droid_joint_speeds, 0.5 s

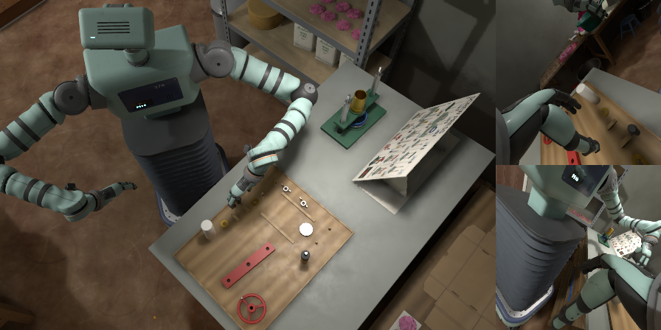R joints 61 80 -65 121 148 -77 -38, 311 -200 177, -27 0 -96, -25 97 7, 81, tips 13 -10 103, 18 89 104, 3 90 105. L joints 40 62 -32 117 103 -77 8, 442 184 167, -1 0 -100, -44 90 1, 60, tips 12 -3 105, 18 -75 105, 3 -75 106. Torso joints 247. Base. Camera 976 129 1447, -44 8 -89, 28 96 -6

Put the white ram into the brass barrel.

[0.00, 0.00, 0.00, 0.00, 0.00, 0.00, 0.00, 0.00, 0.000, 0.000, 0.000, 0.000, 0.000, 0.000, 0.000, 0.000, 0.000, 0.46, -0.62, -0.32, -0.43, -0.08, -0.18, -0.03, 0.26, 0.000, 0.000, 0.000, 0.000, 0.000, 0.000, 0.000, 0.000, 0.000, 0.000, 0.000, 0.000, 0.000]
